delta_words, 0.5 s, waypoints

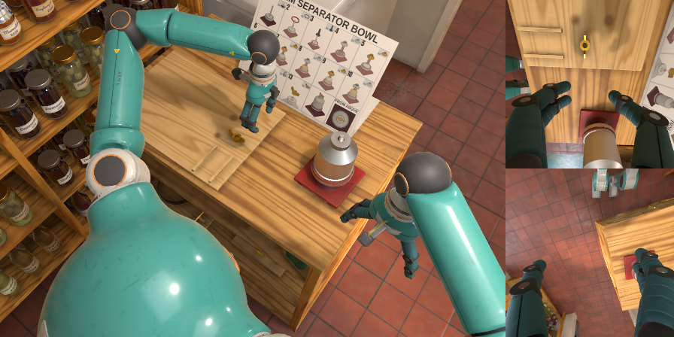R 235 739 296, 0 100 0, -64 0 77, 126, tips 0 -75 146, 12 74 147, -12 74 147. L 24 866 687, 0 100 -1, 61 0 79, 55, tips 0 36 145, 12 -35 147, -12 -35 147. Base. Camera 1814, 0 85 52, 100 0 0

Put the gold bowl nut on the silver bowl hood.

R right 0 tipaway 0 L left 65 down 90 away 31 tipaway 0 open 1t500500500i500500500m500499500 B500500500
